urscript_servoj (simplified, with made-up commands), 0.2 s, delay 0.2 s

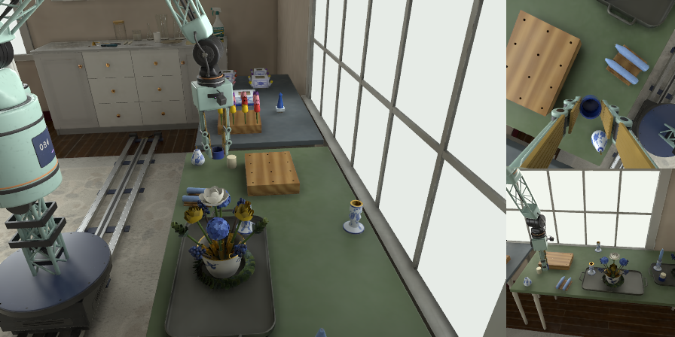R joints 7 48 108 3 24 62, 773 -92 119, 0 2 -100, -95 -31 -1, 45. Torso joints 158. Base. Camera 849 -1296 689, 4 88 -48, 100 -6 -3
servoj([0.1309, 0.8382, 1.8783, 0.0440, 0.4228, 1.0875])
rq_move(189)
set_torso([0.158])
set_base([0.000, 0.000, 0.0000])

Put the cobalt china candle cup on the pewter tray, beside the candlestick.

servoj([0.2637, 0.8566, 1.8524, -0.0018, 0.4352, 0.9091])
rq_move(198)
set_base([0.000, 0.000, 0.0001])
